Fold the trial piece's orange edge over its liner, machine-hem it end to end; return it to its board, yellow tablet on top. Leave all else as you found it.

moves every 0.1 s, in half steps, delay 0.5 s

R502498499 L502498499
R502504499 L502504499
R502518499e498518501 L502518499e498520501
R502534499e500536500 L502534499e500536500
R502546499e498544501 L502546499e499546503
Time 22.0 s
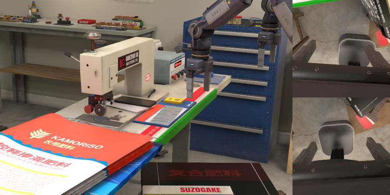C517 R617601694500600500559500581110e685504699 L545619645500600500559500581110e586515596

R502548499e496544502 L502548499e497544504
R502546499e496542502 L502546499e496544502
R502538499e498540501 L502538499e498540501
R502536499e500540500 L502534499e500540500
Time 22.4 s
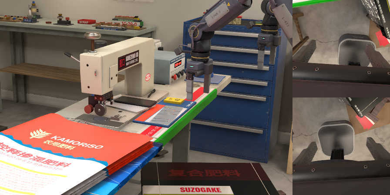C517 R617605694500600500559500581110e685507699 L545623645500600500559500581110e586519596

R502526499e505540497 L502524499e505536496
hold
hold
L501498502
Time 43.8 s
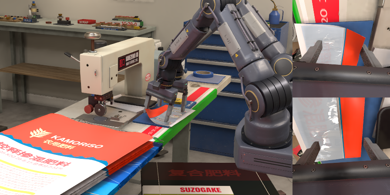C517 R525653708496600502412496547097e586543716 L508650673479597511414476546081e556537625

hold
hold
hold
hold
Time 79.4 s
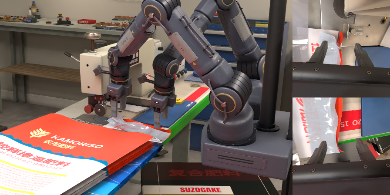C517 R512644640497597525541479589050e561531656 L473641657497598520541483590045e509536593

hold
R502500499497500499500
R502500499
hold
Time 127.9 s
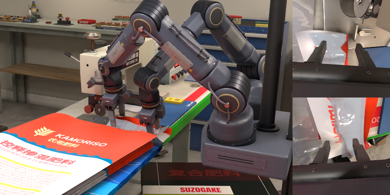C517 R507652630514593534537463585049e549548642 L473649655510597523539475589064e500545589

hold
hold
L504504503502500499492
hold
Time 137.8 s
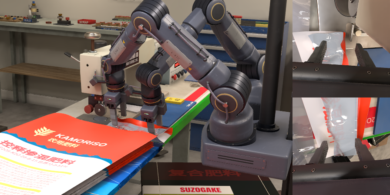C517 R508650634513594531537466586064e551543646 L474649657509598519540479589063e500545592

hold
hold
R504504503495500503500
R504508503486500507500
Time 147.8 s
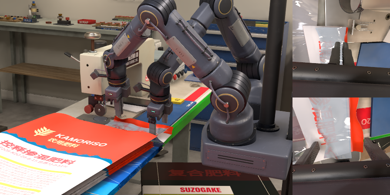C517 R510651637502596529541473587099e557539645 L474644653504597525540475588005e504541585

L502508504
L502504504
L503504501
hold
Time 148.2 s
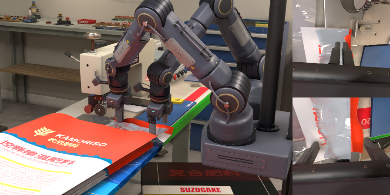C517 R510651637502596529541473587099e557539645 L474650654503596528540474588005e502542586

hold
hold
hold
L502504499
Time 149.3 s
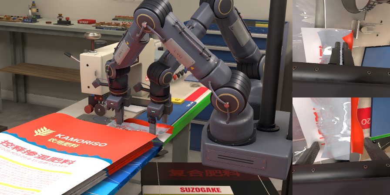C517 R510651637502596529541473587099e557539645 L474651653502596527540475588005e502542587

L501502497499500498500
L502494499503500488500
L502486499507500479500
L501480497518500478500
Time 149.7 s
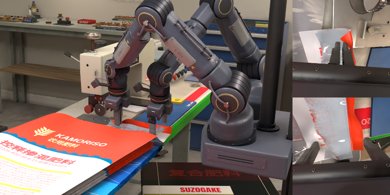C517 R510651637502596529541473587099e557539645 L472651650500597523540479589005e503541587

L505480497529500482500
L507484497534500483500
L507488497533500486500e483540428
L505500497530500488500e483544437
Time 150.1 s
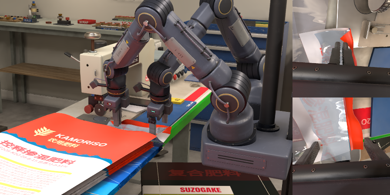C517 R510651637502596529541473587099e557539645 L472650649506597524539476589005e501544583

L506510499524500491500
L505512502515500495500
L505510502507500497500
L504510500
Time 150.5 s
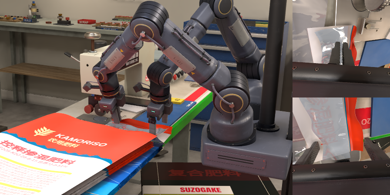C517 R510651637502596529541473587099e557539645 L473647648519588543534453581005e498550569

L503510501
hold
hold
hold
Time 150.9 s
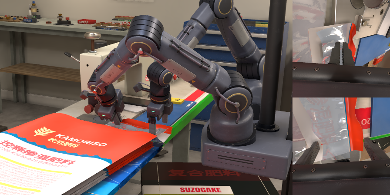C517 R510651637502596529541473587099e557539646 L474649648524579556531439573005e495557562

hold
L503498501500500500500
hold
hold
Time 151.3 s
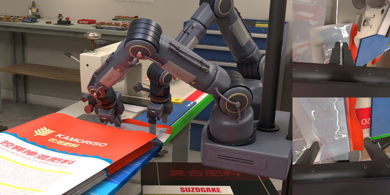C517 R510651637502596529541473587099e557539645 L474650648524579557531438572005e495557562

hold
hold
L503502501500500500503
L503504501496500502507
L504506503478500509500
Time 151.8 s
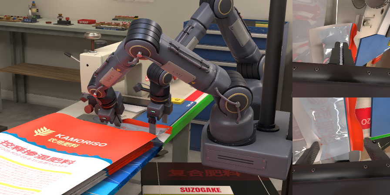C517 R510651637502596529541473587099e557539646 L474650648524578557531438572005e495557562

L504508505461500516513
L505510506458500518500
L507506510461500516506
L507506510470500512500
L506506508478500509506
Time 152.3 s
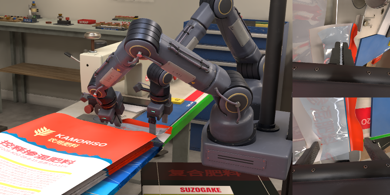C517 R510651637502596529541472587099e557539645 L474650648523580555531440574007e496554566

L504504509486500507500
L506504508489500505506
L507504510490502503500
L506504508492500502505
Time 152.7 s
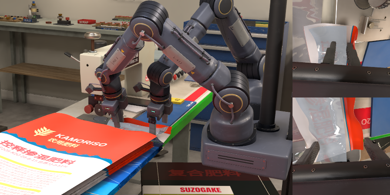C517 R510651637502596529541473587099e557539645 L474650649512595529537468587023e500544582

L506504508495500503500
L506504508495500503504
L506504508494500501500
L505504506494500501500
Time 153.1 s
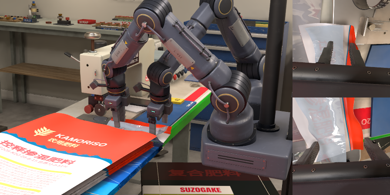C517 R510651637502596529541473587099e557539645 L475651650508598519538480590036e502542589

L505506506495500503500
L505506506493500503500
L505506506491502504500
L505506506491502504500
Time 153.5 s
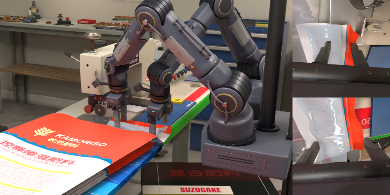C517 R510651637502596529541473587099e557539645 L475651652505599514539485591045e503542593

L504508503488500503503
L504508503488500503500
hold
hold
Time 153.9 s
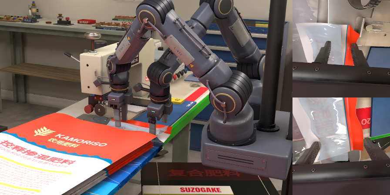C517 R510651637502596529541473587099e557539645 L476651653503600508539492592045e504541598

hold
hold
hold
hold
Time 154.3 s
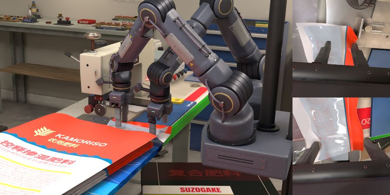C517 R510651637502596529541473587099e557539645 L476652653500600500540500592048e505541602

L503506501500500500500
L503508501
L503510501498500501503
hold
L504510500500500500505
hold
L503510501497500499505
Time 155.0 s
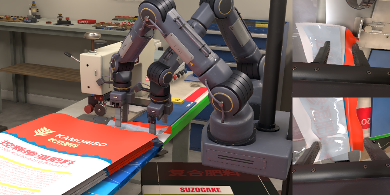C517 R510651637502596529541473587099e557539645 L476652653500600500540501592048e505541602

L504510503
L505510502500500500503
L505510502
L505510502497500499504
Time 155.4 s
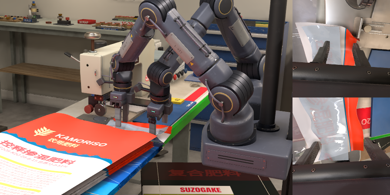C517 R510651637502596529541473587099e557539645 L476652653499600500539501592052e505541603

L506510504
L506510504500500500503
hold
L504510503
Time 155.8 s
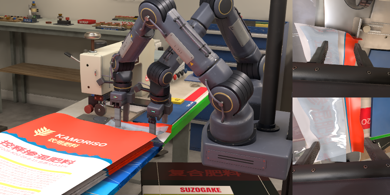C517 R510651637502596529541473587099e557539645 L476652654499600500539501592057e505541603

L504510505
L504510505
hold
hold
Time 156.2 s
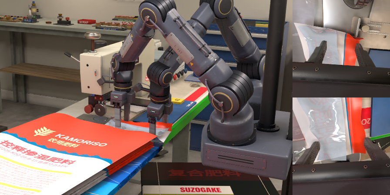C517 R510651637502596529541473587099e557539645 L476652654499600500539501592063e505541603

hold
hold
L504508503497500499500
L504504503
hold
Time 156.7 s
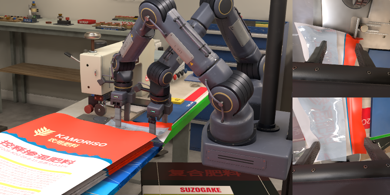C517 R510651637502596529541473587099e557539645 L477652655499600500539501592063e505541604

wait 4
R503502501502500499490
R503502501502500499490
R503502501500498500490
hold
R503500501502500499493 L503504501498500501500
R501500497 L503504501496500502500
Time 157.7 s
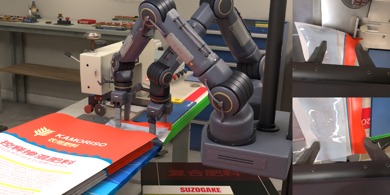C517 R510651637502596530541472587099e557539645 L477652655500600499539501592063e505542604

R497500493500500496489 L502502499493500503500
R496500491501500493500 L502500499489500505500
R496500491502502495490 L502498499487500506500
R497502490502500495500 L502498499486500507500
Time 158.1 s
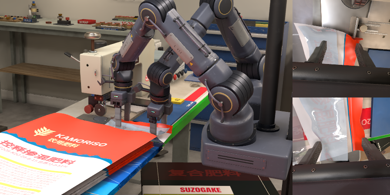C517 R510652637502596530540472587083e557539645 L477652655500600499539501592063e505542604

R497502490502500495490 L503498501486500507500
R497502490498500496500 L502498499485500505500
R496504491496500497491 L502500499488500503500
R496506491495500498500 L502500499493500503500
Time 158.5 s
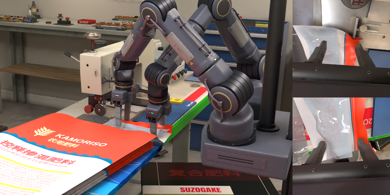C517 R509652635506595531540470587064e554541644 L477651655497600494539507592063e507541607

R497506490491500500495 L502502499
R498506492486500502500
R499506494481500502500
R500508496478500506500
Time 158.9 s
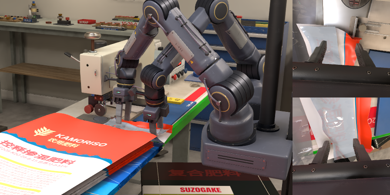C517 R508652633509595531539469587044e552543644 L477650655494599485539517591063e509541612

R500510496478500509500
R501510497478500509500
R504508498480500510500
R504506498486498507500
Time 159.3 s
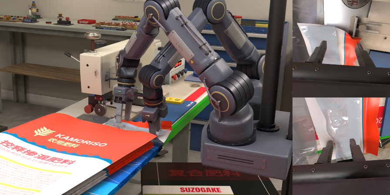C517 R507654631509597523539476589037e551542648 L477650655493598483539519590063e509541613

R502506499490498503500
hold
hold
hold
